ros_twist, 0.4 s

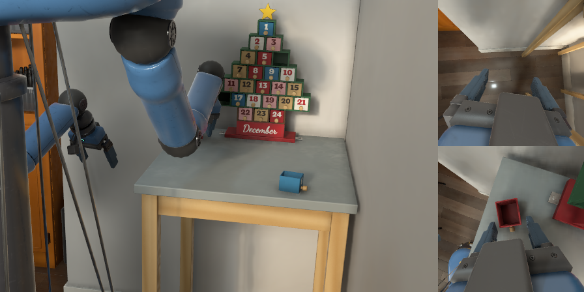R 714 -99 785, 36 29 -88, 63 -78 0, 65. L 549 149 713, 50 -5 -87, -9 -100 0, 94. Base. Camera -852 -652 1259, 91 28 -30, 30 -95 4

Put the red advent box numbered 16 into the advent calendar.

right_twist: {linear: {x: 0.000, y: 0.000, z: 0.000}, angular: {x: 0.00, y: 0.00, z: 0.00}}
right_gripper: {position: 0.035}
left_twist: {linear: {x: 0.000, y: 0.000, z: 0.000}, angular: {x: 0.00, y: 0.00, z: 0.00}}
left_gripper: {position: 0.094}
cmd_vel: {linear: {x: 0.000, y: 0.000}, angular: {z: 0.000}}
